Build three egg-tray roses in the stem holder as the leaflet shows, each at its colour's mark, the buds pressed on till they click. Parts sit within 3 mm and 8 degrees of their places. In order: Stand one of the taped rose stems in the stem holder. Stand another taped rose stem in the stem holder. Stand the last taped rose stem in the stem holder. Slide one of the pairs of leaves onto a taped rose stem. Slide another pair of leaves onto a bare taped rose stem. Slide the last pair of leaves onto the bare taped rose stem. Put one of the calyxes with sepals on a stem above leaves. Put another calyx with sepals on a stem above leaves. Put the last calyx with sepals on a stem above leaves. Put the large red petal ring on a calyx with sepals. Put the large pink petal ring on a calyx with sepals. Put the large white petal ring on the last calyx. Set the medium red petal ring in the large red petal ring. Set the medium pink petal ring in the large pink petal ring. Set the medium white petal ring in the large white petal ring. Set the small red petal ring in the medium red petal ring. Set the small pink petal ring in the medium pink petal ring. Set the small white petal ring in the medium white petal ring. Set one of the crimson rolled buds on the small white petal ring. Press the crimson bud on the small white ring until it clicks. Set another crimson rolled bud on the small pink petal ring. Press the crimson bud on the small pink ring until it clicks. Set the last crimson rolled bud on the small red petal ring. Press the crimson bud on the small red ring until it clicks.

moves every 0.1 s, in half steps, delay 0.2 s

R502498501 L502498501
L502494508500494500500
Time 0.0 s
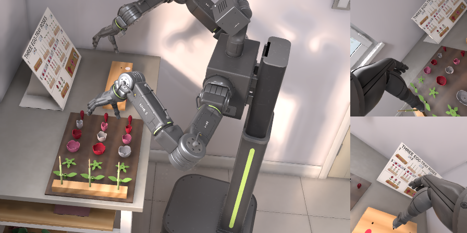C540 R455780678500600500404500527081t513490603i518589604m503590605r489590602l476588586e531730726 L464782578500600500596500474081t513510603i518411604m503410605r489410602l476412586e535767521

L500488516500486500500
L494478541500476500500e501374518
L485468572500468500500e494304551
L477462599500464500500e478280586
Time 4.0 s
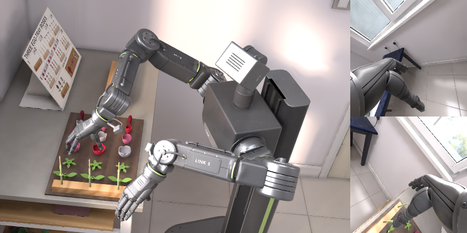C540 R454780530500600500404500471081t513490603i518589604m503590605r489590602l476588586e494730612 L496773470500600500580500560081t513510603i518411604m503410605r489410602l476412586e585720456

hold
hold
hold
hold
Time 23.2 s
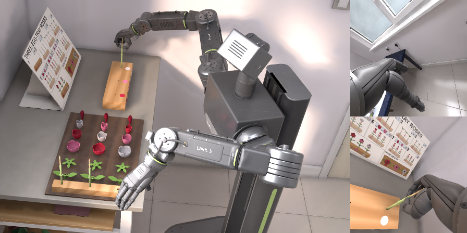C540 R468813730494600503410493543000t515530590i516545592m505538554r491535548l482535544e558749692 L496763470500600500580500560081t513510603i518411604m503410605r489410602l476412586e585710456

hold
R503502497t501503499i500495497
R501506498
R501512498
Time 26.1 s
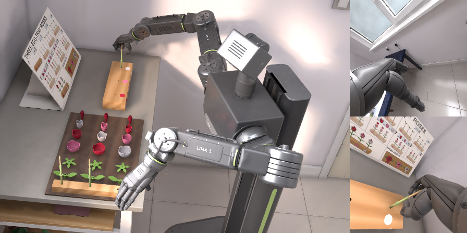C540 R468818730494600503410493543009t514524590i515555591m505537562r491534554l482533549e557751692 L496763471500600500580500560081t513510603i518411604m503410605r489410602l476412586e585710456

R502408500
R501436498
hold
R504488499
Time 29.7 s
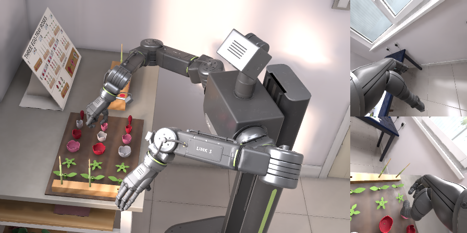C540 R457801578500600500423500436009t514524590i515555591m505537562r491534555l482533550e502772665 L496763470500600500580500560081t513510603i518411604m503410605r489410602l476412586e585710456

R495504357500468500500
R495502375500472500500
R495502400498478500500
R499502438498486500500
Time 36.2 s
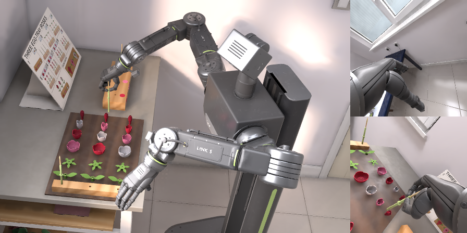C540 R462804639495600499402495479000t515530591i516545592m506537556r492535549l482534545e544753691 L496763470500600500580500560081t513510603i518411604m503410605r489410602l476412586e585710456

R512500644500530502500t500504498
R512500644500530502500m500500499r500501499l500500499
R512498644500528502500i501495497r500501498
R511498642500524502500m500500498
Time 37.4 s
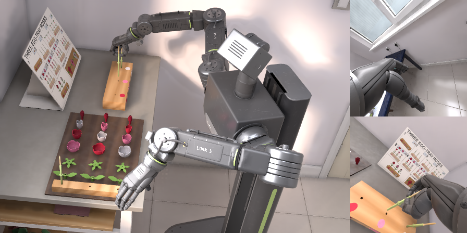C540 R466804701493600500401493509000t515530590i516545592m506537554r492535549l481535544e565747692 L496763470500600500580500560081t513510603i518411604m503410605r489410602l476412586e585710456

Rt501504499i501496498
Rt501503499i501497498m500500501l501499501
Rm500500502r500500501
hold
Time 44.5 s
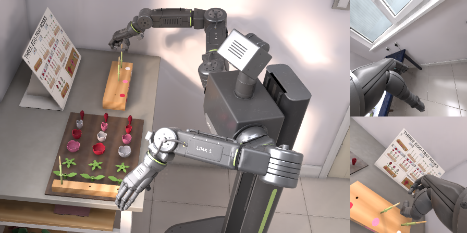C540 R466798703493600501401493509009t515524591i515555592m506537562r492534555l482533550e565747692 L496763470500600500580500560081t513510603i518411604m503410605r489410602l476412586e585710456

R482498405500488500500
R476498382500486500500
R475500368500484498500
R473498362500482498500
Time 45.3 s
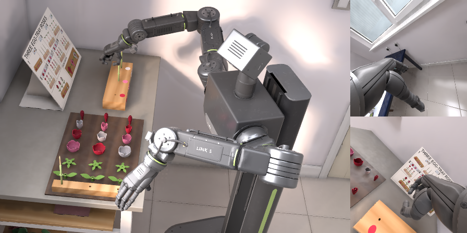C540 R459798672495600500400495496009t515524591i515555592m506537562r492534555l482533550e558746692 L496763470500600500580500560081t513510603i518411604m503410605r489410602l476412586e585710456

R473502362500482500500
R473504362500482498500
R473504362500482498500
R472502363500484498500
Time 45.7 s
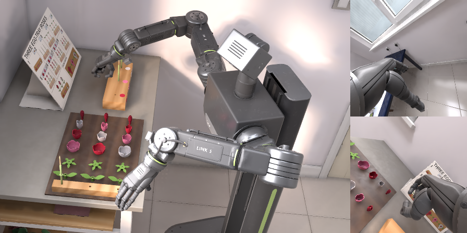C540 R454799649496600500401496486009t515524591i515555592m506537562r492534555l482533550e545751691 L496763470500600500580500560081t513510603i518411604m503410605r489410602l476412586e585710456

R472502363500484500500
R472502363500484500500e394550446
R473504362500482500500
R473502362500482500500
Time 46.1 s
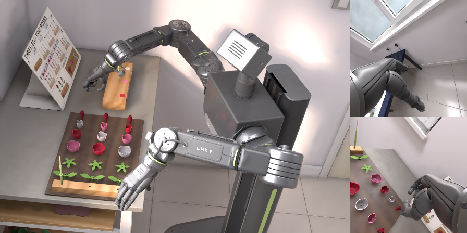C540 R448800627497600500403497476009t515524591i515555592m506537562r492534555l482533550e529760686 L496763470500600500580500560081t513510603i518411604m503410605r489410602l476412586e585710456

R473504362500482500500
R473504362500482500500
R473504362500482500500
R473502362498482500500e419516399
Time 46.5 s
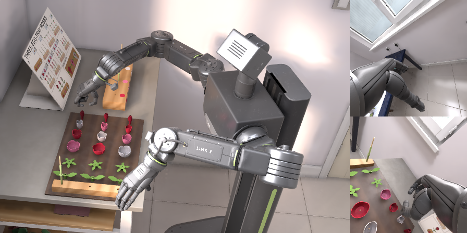C540 R443801604498600500406498467009t515524591i515555592m506537562r492534555l482533550e512767675 L496763470500600500580500560081t513510603i518411604m503410605r489410602l476412586e585710456

R474504364498482499500e427502399
R472502365500484500500e431494392
R472502365500484500500
R472502365500484500500
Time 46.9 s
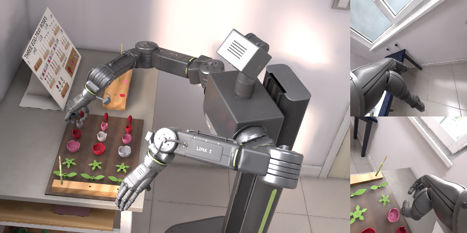C540 R438802582499600500410499457009t515524591i515555592m506537562r492534555l482533550e498771659 L496763470500600500580500560081t513510603i518411604m503410605r489410602l476412586e585710456

R472504365498482500500
R473504369498482500500
R477504386498486500500
R484502411498488500500
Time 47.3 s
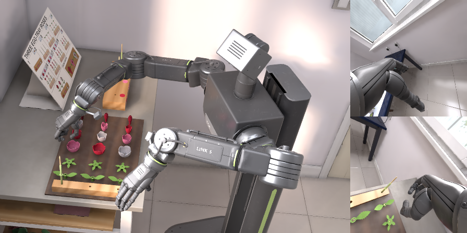C540 R433802559500600500414500449009t515524591i515555592m506537562r492534555l482533550e488771640 L496763470500600500580500560081t513510603i518411604m503410605r489410602l476412586e585710456

R491502447
R496500476499496502500
hold
hold
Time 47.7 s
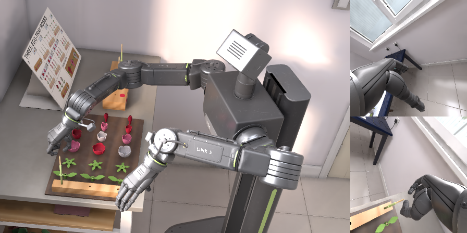C540 R430803545501600500418500443009t515524591i515555592m506537562r492534555l482533550e484771625 L496763470500600500580500560081t513510603i518411604m503410605r489410602l476412586e586710456

hold
hold
hold
hold
R501498504
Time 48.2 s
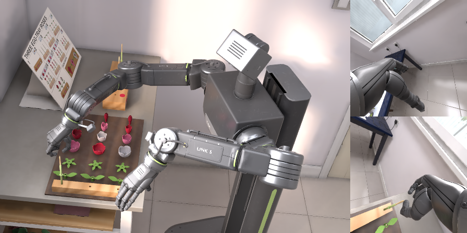C540 R429803544500600499418500443009t515524591i515555592m506537562r492534555l482533550e484771624 L496763470500600500580500560081t513510603i518411604m503410605r489410602l476412586e586710456

hold
R501500504
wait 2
R501518504
R499540504
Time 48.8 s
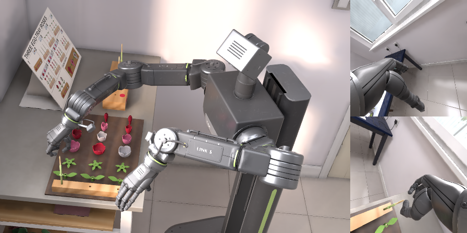C540 R429803545500600499418500443009t515524591i515555592m506537562r492534555l482533550e484771624 L496763470500600500580500560081t513510603i518411604m503410605r489410602l476412586e586710456

R499558504
R501564504e504524501
R501562504
R503560503
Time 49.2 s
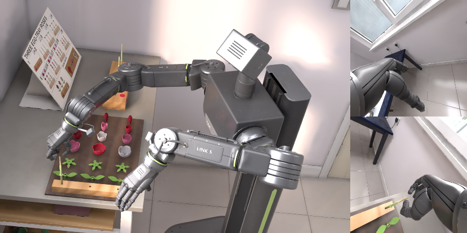C540 R429809545500600500418500443009t515524591i515555592m506537562r492534555l482533550e485774624 L496763470500600500580500560081t513510603i518411604m503410605r489410602l476412586e586710456

R502552501
R502542501
R502526501
hold
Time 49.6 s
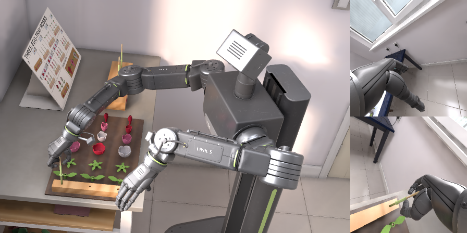C540 R429819545500600500418500443009t515524591i515555592m506537562r492534555l482533550e486778625 L496763470500600500580500560081t513510603i518411604m503410605r489410602l476412586e586710456

hold
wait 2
Rt500505500i500495500
hold
R502498500i500494500
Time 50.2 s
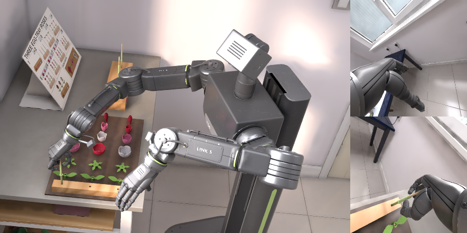C540 R429822545500600499418500443009t515524591i515555592m506537562r492534555l482533550e486779625 L496763470500600500580500560081t513510603i518411604m503410605r489410602l476412586e586710456

Ri501494500
Ri501494500
Rt500502499i501494499
Rt500499499i500499499
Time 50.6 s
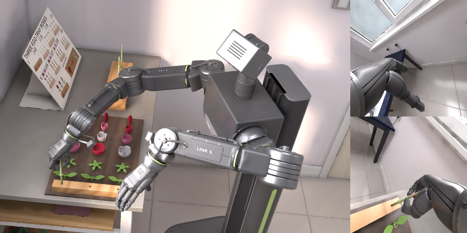C540 R429822545500600499418500443001t515529591i515548592m506537562r492534555l482533550e486779624 L496763470500600500580500560081t513510603i518411604m503410605r489410602l476412586e586710456

Rt500503498i500498498m500500499r500500499l500500499
Rt500504498i500497498m500500497r500500497l500500498
Rt501505498i501496498
R500490502m500500497l501500498
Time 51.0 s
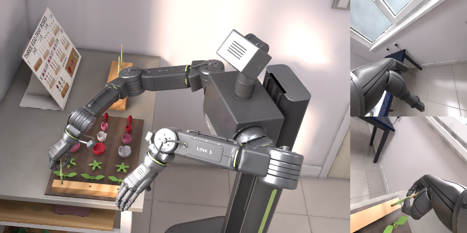C540 R429822545500600499418500443000t515529590i516545592m506537562r492534555l482533550e486779624 L496763470500600500580500560081t513510603i518411604m503410605r489410602l476412586e586710456

R500474502i501496498m500500497r500500498l501500498
R502458501r500500498
R502450501m500500497r500500498l500500498
R503444505
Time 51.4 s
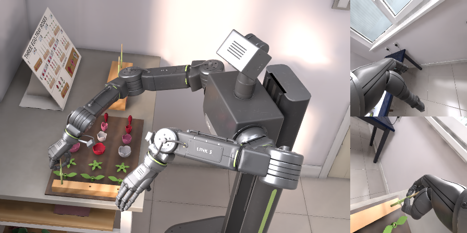C540 R429820545500600499418500443000t515530590i516545592m506537558r492533552l482533548e486779624 L496763470500600500580500560081t513510603i518411604m503410605r489410602l476412586e586710456

R503438514500502500500r500501498l500500498
R512440538500504500500
R521448575
R530462610499506502500e521484606
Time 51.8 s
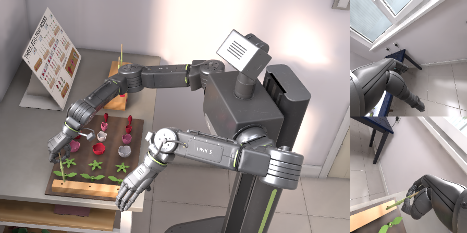C540 R429812546500600499418499443000t515530590i516545592m506537555r492534550l482533546e485775625 L496763470500600500580500560081t513510603i518411604m503410605r489410602l476412586e586710456

R536472633499506502500m500501499r499501499l500501499
R538484641
R538492643500506500500
R538496641
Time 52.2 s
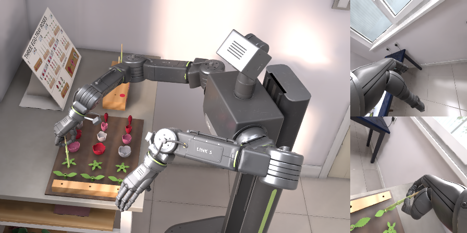C540 R433804560498600499416498446000t515530590i516545592m506537555r492535549l482533544e488772640 L496763470500600500580500560081t513510603i518411604m503410605r489410602l476412586e586710456

R538498641500506500500
R540498643500506500500
R538500643500506500500
R540500643500506500500
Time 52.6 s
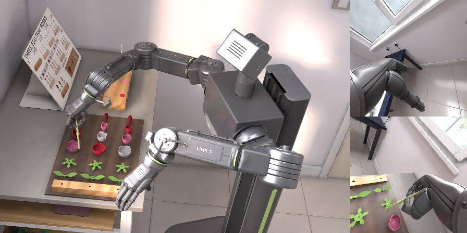C540 R439803583497600498414497448000t515530590i516545592m506538554r491535548l482534544e498771660 L496763470500600500580500560081t513510603i518411604m503410605r489410602l476412586e585710456

R538500641500506500500
R538500641500506500500
R538498641500506500500
R538498641498506500500
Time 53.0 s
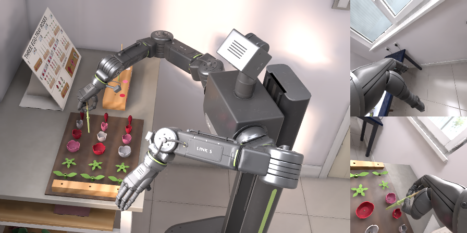C540 R445803606496600498413495452000t515530590i516545592m506538554r491535548l482534544e514767677 L496763470500600500580500560081t513510603i518411604m503410605r489410602l476412586e585710456

R540498641498506500500
R540498641499506502500e607452539
R540498641500506502500e602456528
R537498639500506502500
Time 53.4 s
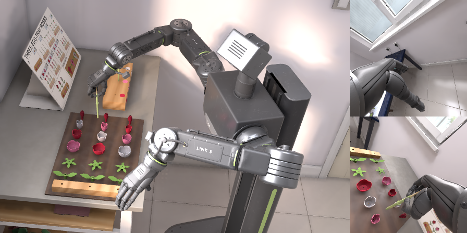C540 R452804629495600497411495455000t515530590i516545592m506538554r491535548l482534544e533758688 L496763470500600500580500560081t513510603i518411604m503410605r489410602l476412586e585710456

R537500639500506500500
R535498631
R533498622
R529498606
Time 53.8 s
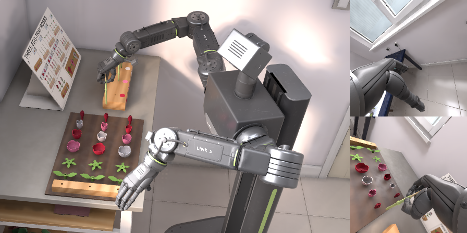C540 R458804652494600497410493457000t515530590i516545592m506538554r491535548l482534544e549751692 L496763470500600500580500560081t513510603i518411604m503410605r489410602l476412586e585710456

R525498591
R522498571
R515498552
R511498534
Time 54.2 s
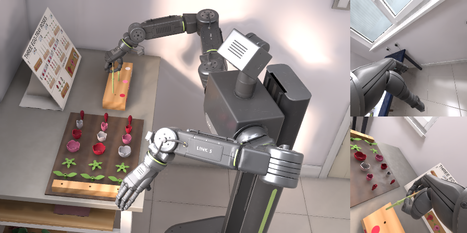C540 R463804670494600497409493458000t515530590i516545592m506538554r491535548l482534544e558749692 L496763470500600500580500560081t513510603i518411604m503410605r489410602l476412586e585710456

hold
hold
hold
hold
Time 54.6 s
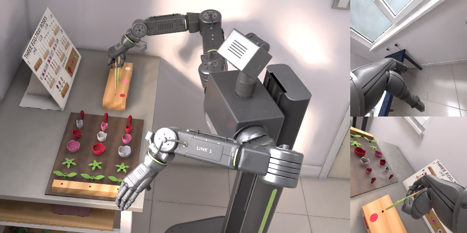C540 R465803678494600497409493458000t515530590i516545592m506538554r491535548l482534544e560749692 L496763470500600500580500560081t513510603i518411604m503410605r489410602l476412586e585710456

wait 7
R503498497
hold
R503498497
hold
hold
